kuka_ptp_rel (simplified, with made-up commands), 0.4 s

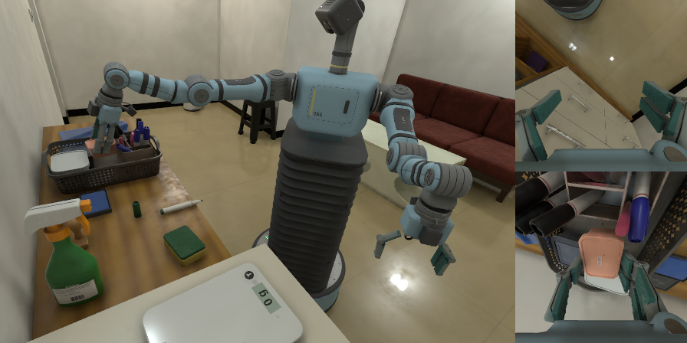R joints 79 52 26 -1 -88 -16, 400 -712 949, 11 -39 -92, 58 77 -26, 57. L joints 67 0 46 0 -113 0, 552 212 864, 0 0 -100, 0 100 0, 120. Torso joints 245. Camera 1075 -71 1349, -85 -15 -51, -22 97 8

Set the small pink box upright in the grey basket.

R: PTP_REL {A1 -6.31, A2 -0.76, A3 -0.01, A4 6.44, A5 2.61, A6 7.68}
R: GRIP(53.8)
L: PTP_REL {A1 -0.06, A2 -0.01, A3 0.17, A4 -0.01, A5 -0.10, A6 0.01}
